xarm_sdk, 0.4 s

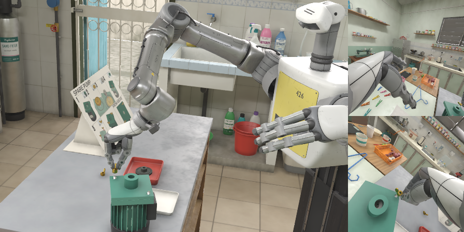R 663 -56 194, 6 0 -100, 95 -31 6, 0, tips 17 44 134, 18 59 135, 7 49 68, -11 47 60. L 434 415 489, 53 -58 -62, -84 -43 -32, 104, tips 9 10 133, 25 -112 135, 7 -113 135, -11 -113 131. Base. Camera 856 1054 818, -29 -88 -38, -96 29 6
right.set_servo_cartesian([663.5, -56.0, 194.4, 176.6, -1.0, 71.9])
right.set_gripper_position(0)
right.move_thumb(17.5, 44.2, 134.3)
right.move_index(17.5, 59.0, 135.3)
right.move_middle(7.3, 48.7, 67.9)
right.move_ring(-11.1, 46.8, 60.1)
left.set_servo_cartesian([433.9, 414.8, 489.3, -152.5, -45.4, -83.6])
left.set_gripper_position(850)
left.move_thumb(8.8, 9.9, 133.1)
left.move_index(24.9, -112.5, 134.8)
left.move_middle(6.5, -112.5, 135.3)
left.move_ring(-11.4, -113.2, 131.3)
base.move(0.0, 0.0, 0.0)

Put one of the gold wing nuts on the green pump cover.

right.set_servo_cartesian([663.1, -55.6, 178.0, 175.3, -1.2, 67.6])
right.move_thumb(18.3, 58.4, 129.3)
right.move_index(19.8, 44.8, 129.9)
right.move_middle(7.2, 48.6, 67.7)
right.move_ring(-10.7, 46.9, 59.9)
